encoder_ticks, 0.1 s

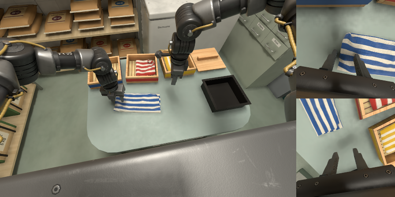R joints 103 25 -124 106 -59 3 94, 499 -210 151, 0 -1 -100, 96 -26 0, 40. L joints 80 10 -113 83 -63 -6 150, 505 89 27, -1 -3 -100, -24 -97 3, 46. Torso joints 809. Camera 115 -12 688, 48 -9 -87, -18 -98 0
3215,2329,632,3257,1372,2084,3120,40,2959,2156,758,2994,1335,1981,3754,46,809

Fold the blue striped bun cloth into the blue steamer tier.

3215,2329,632,3257,1372,2084,3119,40,2951,2153,756,2984,1341,1978,3747,46,809
